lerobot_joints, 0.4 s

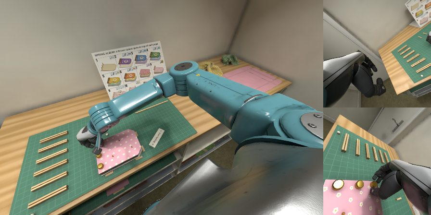R joints 87 19 -99 102 48 -55 52, 478 42 56, 0 0 -100, 72 70 0, 23, tips 13 28 123, 24 66 125, 6 66 125. L joints 59 109 -19 123 104 -77 27, 362 417 355, 0 0 -100, -100 0 0, 13, tips 17 -27 107, 17 -67 108, 6 -44 74. Torso joints 285. Base. Head -37 47. Camera 141 -48 519, 54 -41 -73, -60 -80 0
{"right_j1.pos": 87.3, "right_j2.pos": 18.7, "right_j3.pos": -98.6, "right_j4.pos": 101.7, "right_j5.pos": 48.1, "right_j6.pos": -54.5, "right_j7.pos": 52.3, "right_grip.pos": 24, "right_thumb_x.pos": 12.6, "right_thumb_y.pos": 28.2, "right_thumb_z.pos": 123.5, "right_index_x.pos": 24.1, "right_index_y.pos": 66.1, "right_index_z.pos": 125.4, "right_middle_x.pos": 5.7, "right_middle_y.pos": 66.2, "right_middle_z.pos": 125.3, "left_j1.pos": 59.3, "left_j2.pos": 109.2, "left_j3.pos": -18.6, "left_j4.pos": 123.4, "left_j5.pos": 103.8, "left_j6.pos": -76.9, "left_j7.pos": 26.5, "left_grip.pos": 14, "left_thumb_x.pos": 17.1, "left_thumb_y.pos": -26.9, "left_thumb_z.pos": 106.9, "left_index_x.pos": 17.3, "left_index_y.pos": -66.8, "left_index_z.pos": 108.0, "left_middle_x.pos": 6.3, "left_middle_y.pos": -43.5, "left_middle_z.pos": 74.0, "t1.pos": 284.8, "forward.pos": 0.0, "left.pos": 0.0, "turn_left.pos": 0.0, "pan.pos": -36.9, "tilt.pos": 47.1}

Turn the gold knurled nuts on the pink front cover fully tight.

{"right_j1.pos": 87.9, "right_j2.pos": 19.0, "right_j3.pos": -98.2, "right_j4.pos": 102.4, "right_j5.pos": 48.8, "right_j6.pos": -55.0, "right_j7.pos": 52.2, "right_grip.pos": 30, "right_thumb_x.pos": 17.6, "right_thumb_y.pos": 23.2, "right_thumb_z.pos": 124.5, "right_index_x.pos": 23.8, "right_index_y.pos": 66.9, "right_index_z.pos": 125.4, "right_middle_x.pos": 6.8, "right_middle_y.pos": 67.2, "right_middle_z.pos": 125.3, "left_j1.pos": 59.3, "left_j2.pos": 109.2, "left_j3.pos": -18.6, "left_j4.pos": 123.4, "left_j5.pos": 103.8, "left_j6.pos": -76.9, "left_j7.pos": 26.5, "left_grip.pos": 14, "left_thumb_x.pos": 17.0, "left_thumb_y.pos": -27.0, "left_thumb_z.pos": 106.9, "left_index_x.pos": 18.2, "left_index_y.pos": -66.5, "left_index_z.pos": 108.0, "left_middle_x.pos": 6.3, "left_middle_y.pos": -43.6, "left_middle_z.pos": 74.2, "t1.pos": 284.7, "forward.pos": -0.1, "left.pos": 0.0, "turn_left.pos": 0.0, "pan.pos": -36.9, "tilt.pos": 47.1}
